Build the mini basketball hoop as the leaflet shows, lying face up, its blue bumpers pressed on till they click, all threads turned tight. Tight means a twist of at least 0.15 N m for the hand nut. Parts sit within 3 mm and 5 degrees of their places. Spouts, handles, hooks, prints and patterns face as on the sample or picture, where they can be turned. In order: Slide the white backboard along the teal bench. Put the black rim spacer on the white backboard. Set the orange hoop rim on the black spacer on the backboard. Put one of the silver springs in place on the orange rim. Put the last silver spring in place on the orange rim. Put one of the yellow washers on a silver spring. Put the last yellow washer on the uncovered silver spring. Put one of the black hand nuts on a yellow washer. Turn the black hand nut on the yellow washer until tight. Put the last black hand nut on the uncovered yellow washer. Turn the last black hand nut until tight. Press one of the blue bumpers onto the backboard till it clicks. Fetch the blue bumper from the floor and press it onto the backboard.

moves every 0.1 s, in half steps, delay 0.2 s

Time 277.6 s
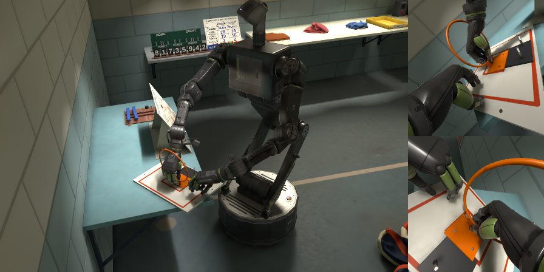C530 R453742574508599509458511410000t518542624i522558626m505554625r487550621l472552609e472673665 L478743554460591504591541491030t515475625i524431625m506430625r490460566l478461559e579698590

R500498500
Rt500538477r501496498
R502490502
R503476505497502504500
R503464505495502505500
R503458507495502505500 Lt498516500
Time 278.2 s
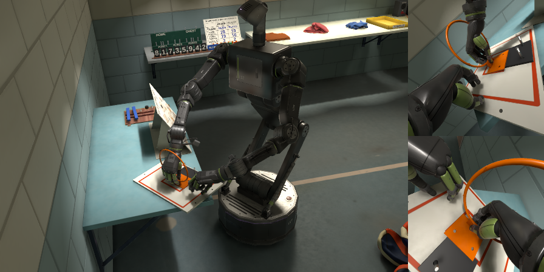C530 R453741574508599509458511410000t518542624i522558626m505554625r488550621l472552609e472673665 L478743554460591504591541491029t515475625i524431625m506430625r490460566l478461559e579698590

R503454509493500505500
R505454509493500505500
R507460516495502503500
R514466525497502504500
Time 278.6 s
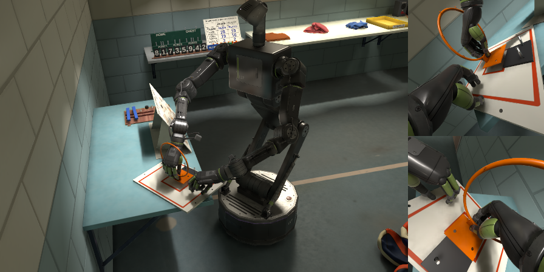C530 R454732575503600504456505410000t518542624i522558626m505554625r488550621l472552609e464671672 L478744554460591504591541491030t515475624i524431625m506430625r490460566l478461559e579698590

R518476534e470492533
R521486540498500502500e471496536 Lt498515501
R521496542t499538477i497475488e477506537
R523500543e480504533 Lt498514502
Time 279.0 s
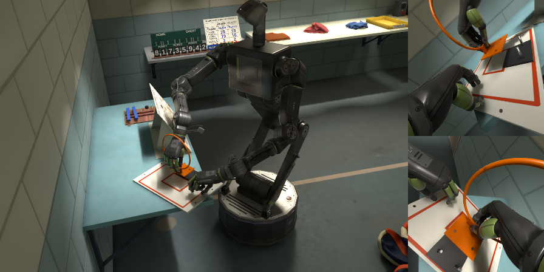C530 R457726580500600501455501411000t518542624i522558626m505554625r488550621l472552609e457669679 L478744554459591504591541491030t515476624i524431625m506430625r490460566l478461559e579698590

R518504534e488506524
R511510518e496508511
R505514507
hold
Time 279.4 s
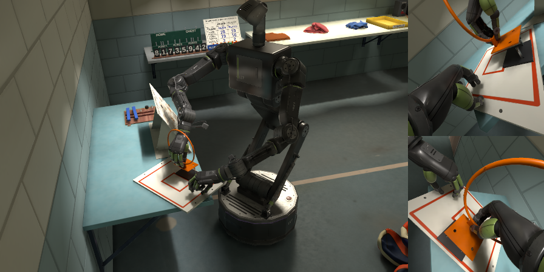C530 R460727588500600500455500411000t517542624i521558626m505554625r488550621l472552609e454671684 L478744554460591504591541491030t515475624i524431625m506430625r490460566l478461559e579698590

R500498500
Rt498538478
hold
R500500500500498498500
